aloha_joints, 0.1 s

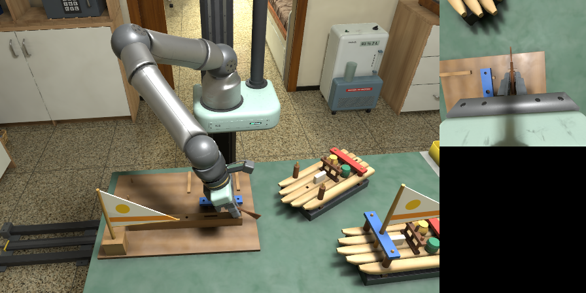R joints 53 60 66 103 -43 52 -62, 558 -5 62, 2 34 -94, 100 -4 0, 11. Torso joints 493. Camera 1148 -72 780, -77 4 -64, 7 100 -3
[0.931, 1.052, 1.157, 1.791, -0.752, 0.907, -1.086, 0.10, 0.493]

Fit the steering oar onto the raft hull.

[0.942, 1.029, 1.181, 1.786, -0.727, 0.933, -1.092, 0.00, 0.493]
